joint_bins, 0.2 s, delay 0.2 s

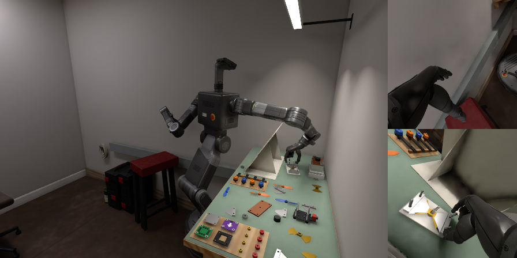R joints 77 78 -105 89 119 -83 -129, 275 -440 896, 0 0 -100, -65 76 0, 32, tips 15 14 124, 15 78 126, 6 44 66, -10 42 59, -22 40 54. L joints -47 -3 102 115 89 -103 -69, -99 491 954, 0 0 -100, -100 0 0, 96, tips 15 12 123, 21 -106 124, 4 -106 125, -13 -107 122, -28 -104 102. Torso joints 381. Base. Camera -978 -1172 1463, 52 81 -25, 84 -54 0

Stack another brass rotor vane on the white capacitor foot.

136 135 136 136 127 114 137 116 128 124 129 128 133 128 128 128 133 128 128 130 127 127 131 128 128 128 128 128 128 128 255 128 128 128 128 128 128 128 128 128 128 128 128 128 128 128 128 128 128 128
